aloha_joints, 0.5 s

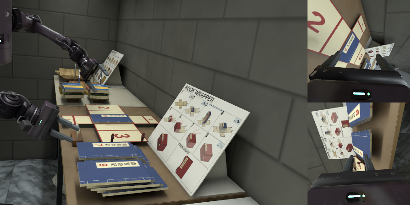R joints 35 90 -87 123 25 -16 -21, 479 -300 113, 87 24 -44, -42 -12 -90, 32. L joints 100 96 -121 123 -18 0 -15, 498 280 179, 68 -46 -57, 48 -32 82, 110. Torso joints 742. Base. Camera 650 -1186 457, 9 97 -24, 99 -6 11
[1.747, 1.681, -2.113, 2.153, -0.320, -0.005, -0.258, 1.00, 0.609, 1.573, -1.514, 2.149, 0.443, -0.285, -0.362, 0.29, 0.742, 0.000, 0.000, 0.000]

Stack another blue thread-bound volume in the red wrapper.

[1.747, 1.681, -2.113, 2.153, -0.321, -0.005, -0.257, 1.00, 0.591, 1.698, -1.485, 1.911, 0.430, 0.040, -0.195, 0.29, 0.742, 0.000, 0.000, 0.000]
